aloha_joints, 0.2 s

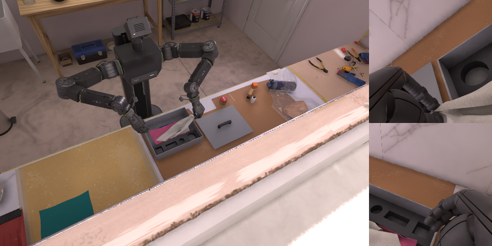R joints 129 62 -123 119 87 -41 72, 516 -165 182, 1 50 -86, 100 -1 0, 35, tips 12 15 105, 18 63 105, 3 63 105, -10 64 102, -23 65 92. L joints 120 41 -122 112 68 -62 87, 553 161 107, 1 -3 -100, -99 -16 0, 0, tips 13 -32 105, 19 -43 106, 3 -42 106, -11 -38 102, -23 -40 92. Torso joints 646. Base. Camera 1190 -386 1248, -46 33 -83, 50 86 7
[2.096, 0.724, -2.137, 1.947, 1.186, -1.085, 1.511, 0.00, 0.013, -0.032, 0.105, 0.019, -0.043, 0.106, 0.003, -0.042, 0.106, -0.011, -0.038, 0.102, -0.023, -0.040, 0.092, 2.255, 1.083, -2.139, 2.070, 1.518, -0.718, 1.248, 0.44, 0.012, 0.015, 0.105, 0.018, 0.063, 0.105, 0.003, 0.063, 0.105, -0.010, 0.064, 0.102, -0.023, 0.065, 0.092, 0.646, 0.000, 0.000, 0.000]

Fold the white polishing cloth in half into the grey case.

[2.104, 0.721, -2.130, 1.945, 1.200, -1.092, 1.503, 0.00, 0.014, -0.047, 0.100, 0.017, -0.034, 0.103, 0.004, -0.039, 0.104, -0.011, -0.038, 0.102, -0.023, -0.040, 0.092, 2.255, 1.083, -2.139, 2.070, 1.518, -0.718, 1.249, 0.44, 0.012, 0.015, 0.105, 0.018, 0.063, 0.105, 0.003, 0.063, 0.105, -0.010, 0.064, 0.102, -0.023, 0.066, 0.092, 0.646, 0.000, 0.000, 0.000]
